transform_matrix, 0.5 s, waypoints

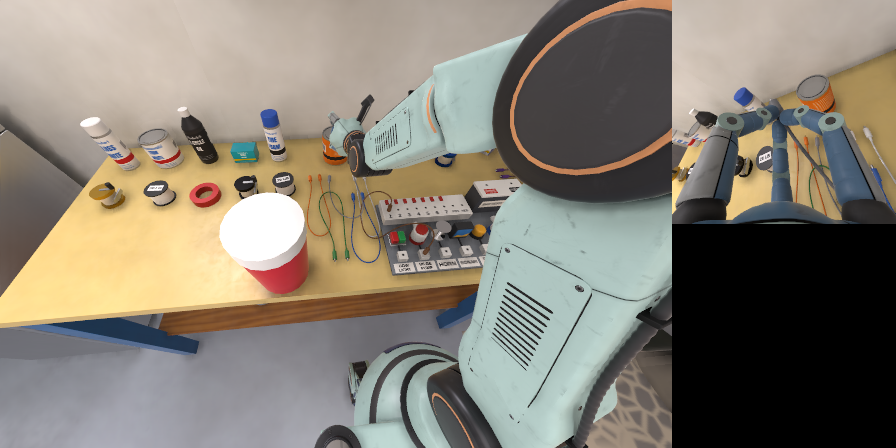R 630 148 274, 94 18 -31, -17 -52 -83, 4, tips 0 -15 147, 6 0 140, -9 -1 141. Base. Head -5 55. Camera 40 204 639, 57 -5 -82, -9 -100 0
matrix: 0.309 -0.173 0.935 0.630 -0.833 -0.523 0.179 0.148 0.458 -0.834 -0.306 0.274; gripper: 0.004; thumb: 0.000 -0.015 0.147; index: 0.006 0.000 0.140; middle: -0.009 -0.001 0.141
base: 0.000 0.000 0.000
head: -0.086 0.958

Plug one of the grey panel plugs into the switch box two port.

matrix: 0.234 0.254 0.939 0.602 -0.530 -0.776 0.342 0.157 0.815 -0.578 -0.047 0.423; gripper: 0.003; thumb: 0.000 -0.010 0.145; index: -0.010 -0.005 0.128; middle: 0.007 -0.004 0.130
